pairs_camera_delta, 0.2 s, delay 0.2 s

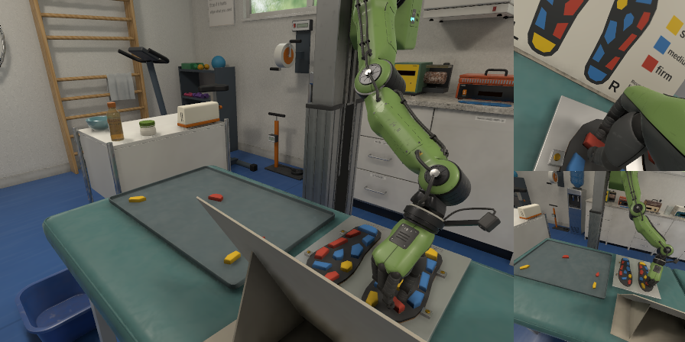R 248 228 556, 4 93 38, -87 22 -44, 4, tips 16 34 124, 16 61 125, 7 45 62, -11 44 56. Base. Camera 452, -2 -93 -36

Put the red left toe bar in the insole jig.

position x=+0 y=+1 z=+0 rotation rx=+0.1 ry=+0.0 rz=+0.0 grip=+3 thumb thumb_x=+0 thumb_y=-2 thumb_z=+0 index index_x=+0 index_y=+2 index_z=+0 middle middle_x=+0 middle_y=+0 middle_z=+0 ring ring_x=+0 ring_y=+0 ring_z=+0 | base forward=+0 left=+0 turn_left=+0.0
